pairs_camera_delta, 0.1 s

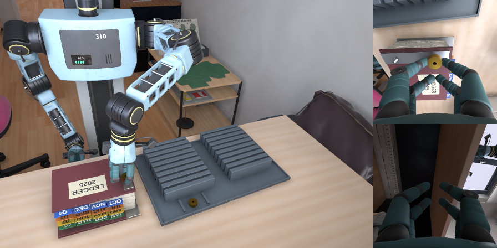R -435 182 1090, 39 45 -80, 14 -89 -43, 16, tips 19 -16 131, 19 17 131, -19 16 131, -19 -16 131. L -186 146 760, -19 82 55, 32 58 -75, 21, tips 19 18 131, 19 -19 132, -19 -8 128, -19 9 128. Base. Camera 1438, 6 -81 -59

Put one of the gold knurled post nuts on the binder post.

R: position x=+0 y=+0 z=+0 grip=+1 thumb thumb_x=+0 thumb_y=+0 thumb_z=+0 index index_x=+0 index_y=+0 index_z=+0 middle middle_x=+0 middle_y=+0 middle_z=+0 ring ring_x=+0 ring_y=+0 ring_z=+0 | L: position x=-1 y=-6 z=+9 rotation rx=-2.3 ry=+28.1 rz=+20.8 grip=-15 thumb thumb_x=+0 thumb_y=-6 thumb_z=-2 index index_x=+0 index_y=+12 index_z=-5 middle middle_x=+0 middle_y=+0 middle_z=+0 ring ring_x=+0 ring_y=+0 ring_z=+0 | base forward=+0 left=+0 turn_left=+0.0
